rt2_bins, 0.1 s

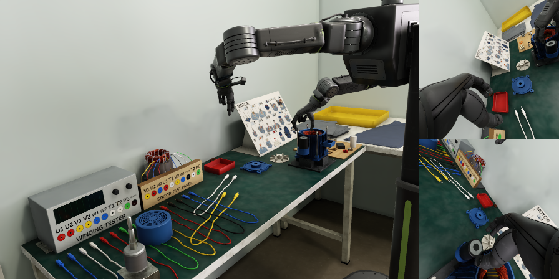R 421 -8 195, -1 -1 -100, 80 60 -1, 51, tips 12 7 105, 20 71 105, 5 70 105, -9 34 55, -18 33 50. L 512 320 323, 0 0 -100, -75 66 0, 44, tips 13 -11 105, 20 -68 105, 5 -68 105, -8 -34 55, -18 -33 50. Base. Camera -596 1105 627, 82 -50 -29, -54 -84 -8

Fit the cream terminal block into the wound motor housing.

0 128 127 128 128 128 128 96 128 128 128 128 128 128 128 128 128 128 128 128 128 128 128 128 127 129 128 128 128 115 128 128 128 128 128 128 128 128 128 128 128 128 128 128 128 130 133 128
